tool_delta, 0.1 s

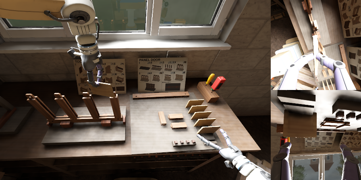R 418 625 263, -21 34 92, -98 -3 -21, 126, tips 0 -75 147, 0 74 147. L -160 329 366, -4 100 4, 22 -3 97, 1, tips 0 7 145, 0 -10 146. Base. Head 0 46. Camera 763, 0 72 69, 100 0 0

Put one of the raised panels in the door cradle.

R478552495479489495500i500500500 L466479509494499533499t500471481i500544467 B500500500
